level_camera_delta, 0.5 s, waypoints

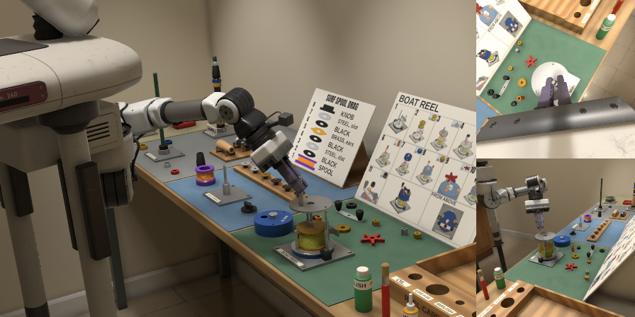R 90 575 1525, 57 79 -23, -36 -1 -93, 9. Camera 744, -2 31 95, 100 8 0

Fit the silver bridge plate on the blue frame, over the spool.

R499515500502501499491
